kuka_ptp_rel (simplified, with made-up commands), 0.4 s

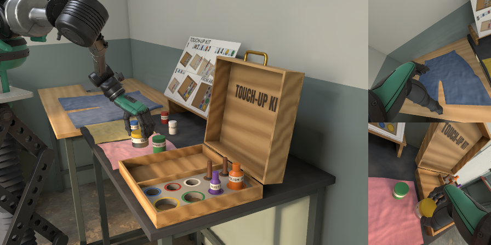R joints 9 92 -52 137 23 -80 129, 281 -391 109, 1 0 -100, 47 -88 1, 49, tips 15 16 125, 21 80 126, 4 80 125, -12 74 122, -28 76 109. L joints 67 71 -48 116 -112 82 -141, 479 287 383, 0 0 -100, -100 1 0, 96, tips 15 12 123, 21 -106 124, 4 -106 125, -13 -107 122, -28 -104 102. Torso joints 385. Base. Camera -451 -1261 509, 70 64 -31, 66 -75 -3

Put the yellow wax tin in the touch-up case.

R: PTP_REL {A1 -1.71, A2 11.02, A3 -4.96, A4 -0.62, A5 -0.02, A6 10.60, A7 7.89}
R: GRIP(34.0)
